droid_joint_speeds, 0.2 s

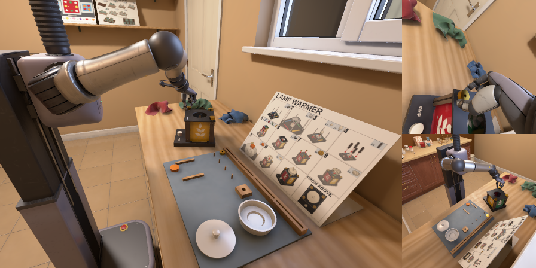R joints 112 16 66 103 -110 -51 67, 492 108 152, 3 -4 -100, 86 51 0, 10, tips 15 23 104, 15 54 106, 6 38 53, -9 37 47. Torso joints 820. Base. Camera 232 -715 458, 33 82 -47, 93 -36 2

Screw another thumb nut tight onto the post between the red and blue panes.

[-0.04, 0.09, 0.03, 0.01, 0.06, 0.13, -0.07, 0.85, -0.008, -0.038, 0.008, -0.001, 0.040, 0.008, 0.000, 0.000, 0.000, 0.000, 0.000, 0.000, 0.000, 0.000, 0.000, 0.00]
